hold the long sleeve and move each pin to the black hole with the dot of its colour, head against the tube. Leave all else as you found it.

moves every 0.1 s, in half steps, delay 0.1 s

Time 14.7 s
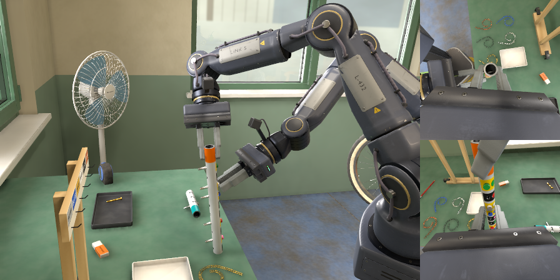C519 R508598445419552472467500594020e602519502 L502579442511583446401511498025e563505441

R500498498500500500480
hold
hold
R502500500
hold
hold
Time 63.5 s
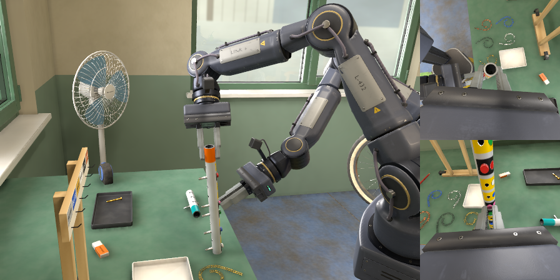C519 R510611445420552472468500595009e597532508 L502579442510583445401511498025e563505442

hold
R494500499500500502500
hold
hold
hold
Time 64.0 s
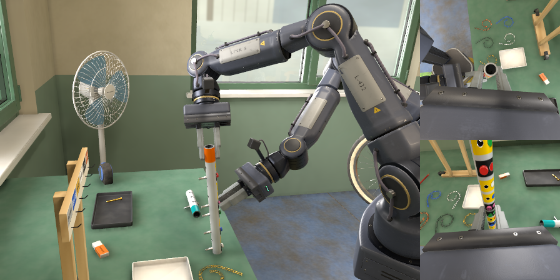C519 R508611445419552472467500595020e596532508 L502579442510583445401511498025e563505442

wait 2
R512498502
R521500505
R519516505
R514540502
R512568504e481558515
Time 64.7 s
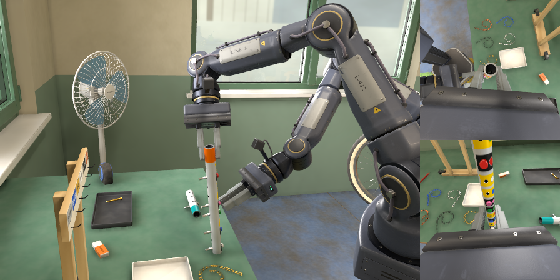C519 R512614446419552472467500595020e596536511 L502579442510583445401511498025e563505442

R514586504
R515594504
R515594504
R514580502
R512558502
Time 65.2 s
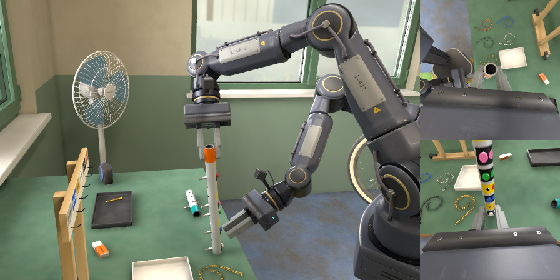C519 R515635447419552472468500595020e592554515 L502579442510583445401511498025e563505442

R508530501
hold
hold
hold
R492500497
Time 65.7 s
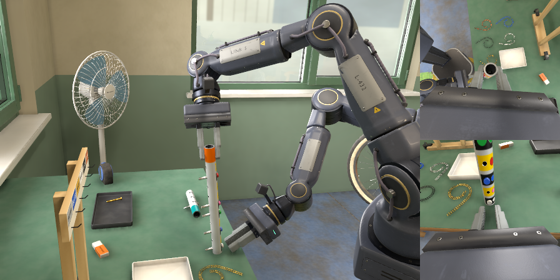C519 R516643448419552472468500595020e592562516 L502579442510583445401511498025e563505442

R486502496
R486502496
R491500494
R495498495
hold
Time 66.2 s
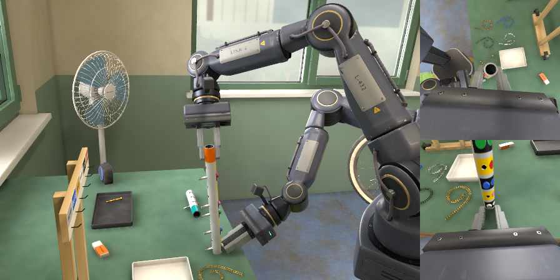C519 R513643447419552472468500595020e591562515 L502579442510583445401511498025e563505442

hold
R502500500500500500480
hold
hold
hold
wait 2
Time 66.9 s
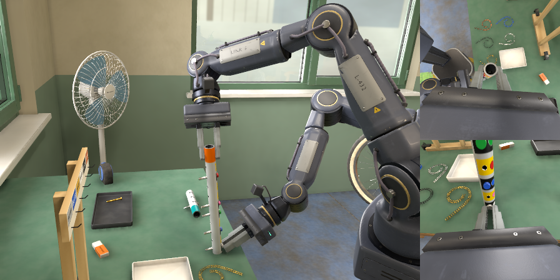C519 R513643447419552472467500595010e590562514 L502579442510583445401511498025e563505442

hold
R496500499
R494500497500502500510
R494500497
R494500497500500500500
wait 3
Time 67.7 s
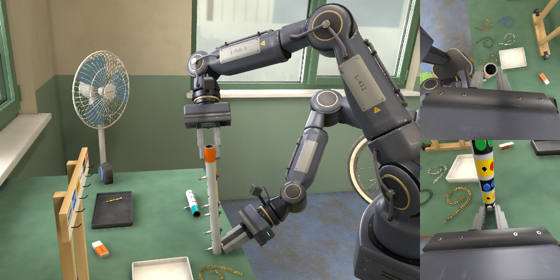C519 R512644446419552472468500595020e590562514 L502579442510583445401511498025e563505442

hold
hold
R512498504e502494502
R523496508500500500540
R535494512
R543492513
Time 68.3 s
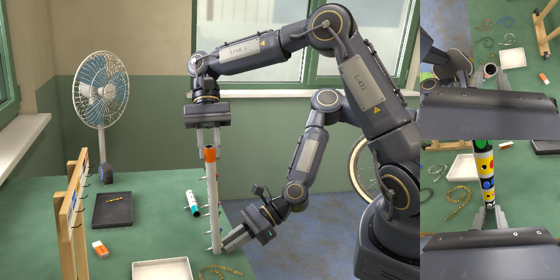C519 R514643447419552473468500595020e591561515 L502579442510583445401511498025e563505442

R552492514
R558492517
R552492516
R541494512
R521498505
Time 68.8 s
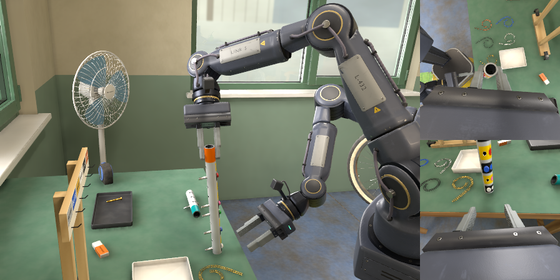C519 R528641452419552473468500595060e596560523 L502579442510583445401511498025e563505442

R508498501
hold
R500500498
R500498500 L504514499
R508482501e502476498 L504502499502500498500
R517462505 L504490503500500500500
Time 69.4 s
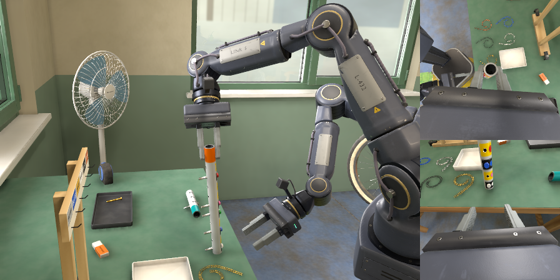C519 R530641453419552472468500595060e597559525 L502579442510583445401511498025e563505442

R527444506 L499482516502500502500
R531434509 L493480529503500505500
R527442508 L501496535512502514500
R519462505 L513510522519504519500
R512478500 L517512482528500515500
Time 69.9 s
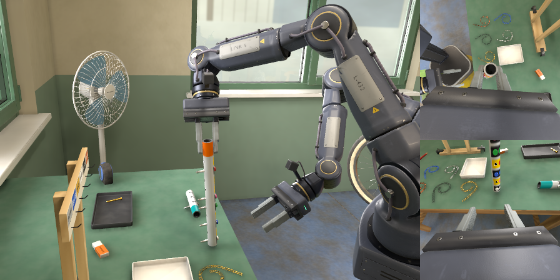C519 R537627455419552473468500595060e603544527 L501578448503586450400503499025e567502440

L512512439532496503500
L508516420535494499500
L508522420534492501500
R502500500 L513526427534492501500
L511532429534494501500
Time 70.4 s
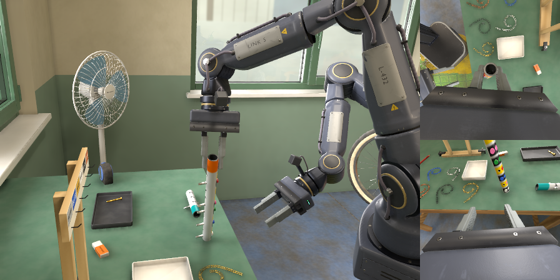C519 R537625455419552472468500595060e603543527 L504584432500598479400499495025e570490414

L499536443534494503500
L482542459534494503500
L458546485534494503500
L438548508532494505500
L430552534531494507500
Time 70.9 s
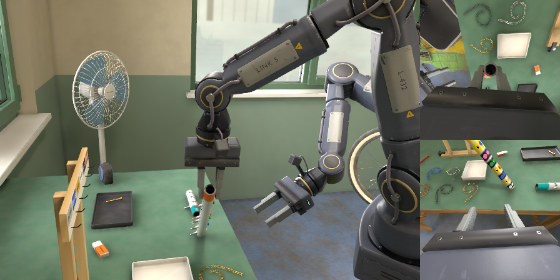C519 R537625455419552473468500595060e603543527 L499595421498599513401499489025e562493404

L433556550531494507500
L445556564530494505500
L456556574528496504500
L467556582527496506500
L476556585525496506500
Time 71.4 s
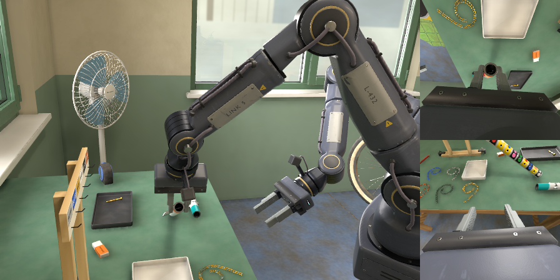C519 R537625455419552473468500595060e603543527 L483609435492592539401498484025e546503405

L484558589526498504500
L488558589526500504500
L491556582524500504500
L492552578524500504500
L496550566520500503500
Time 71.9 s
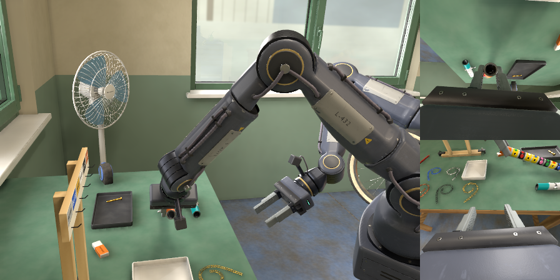C519 R537625455419552473468500595060e603543527 L476627458485577563402497480025e529522404

L497544556518500503500
L500542551518502503500
L498540550517502505500
L499532542514500504500
L499524532510500502500
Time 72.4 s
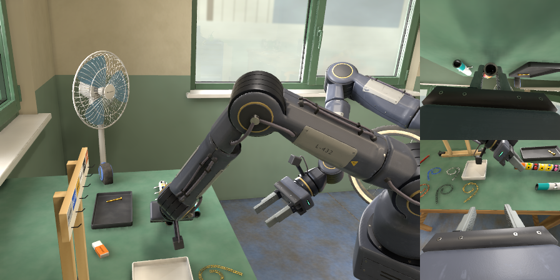C519 R537625455419552473468500595060e603543527 L474639471483564575402497480025e521537401

L500518524508502501500
L501516520508502501517
hold
L504500503
hold
